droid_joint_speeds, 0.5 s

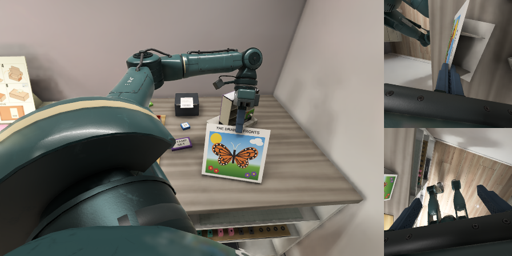R joints 127 31 -97 98 -57 98 -113, 403 -106 351, 0 0 -100, 0 -100 0, 110. L joints 86 62 -86 84 117 -101 161, 425 326 157, -35 -37 -86, 59 63 -50, 2. Torso joints 368. Base. Head 57 40. Camera 76 71 505, 42 64 -65, 84 -55 0

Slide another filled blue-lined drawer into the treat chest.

[0.00, 0.00, 0.00, 0.00, 0.00, 0.00, 0.00, 0.00, -0.01, 0.00, 0.00, 0.01, 0.00, 0.01, 0.00, 0.76, 0.000, 0.000, 0.000, 0.000, 0.00, 0.00]
